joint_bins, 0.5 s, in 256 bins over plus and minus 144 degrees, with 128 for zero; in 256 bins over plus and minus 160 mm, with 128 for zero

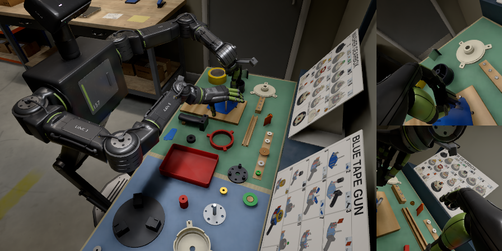R joints 85 5 -92 94 26 -53 72, 516 195 168, 36 29 -89, 68 57 46, 96, tips 15 -12 123, 21 106 124, 4 106 125, -13 107 122, -28 104 102. L joints 94 55 -97 95 62 -109 127, 496 405 128, 3 0 -100, 2 -100 0, 27, tips 16 -25 124, 24 -67 125, 6 -67 125, -10 -43 56, -22 -42 51. Torso joints 435. Base. Camera 713 -524 799, -33 63 -70, 92 40 -7

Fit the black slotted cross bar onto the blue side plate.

128 128 128 128 128 128 128 255 128 128 128 128 128 128 128 128 128 128 128 128 128 128 128 127 128 128 128 127 128 129 32 128 128 128 128 128 128 128 128 128 128 128 128 128 128 128 128 128 128 128
